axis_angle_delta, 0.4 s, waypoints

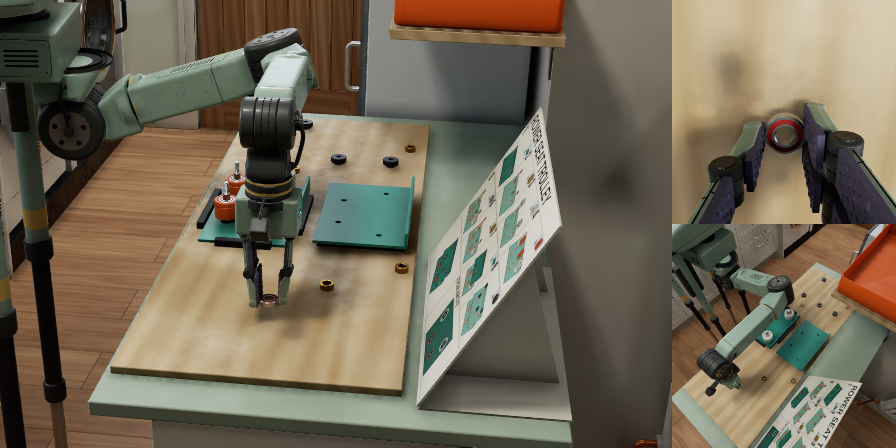R 564 -403 55, 0 0 -100, -99 13 0, 25. Base. Camera 617 -1782 796, 2 91 -42, 100 -2 2

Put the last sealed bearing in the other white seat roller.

position: -0.6 8.6 3.4; rotation: 0.71 0.70 0.01 0.2; gripper: 1.5
base: 0.0 0.0 0.0
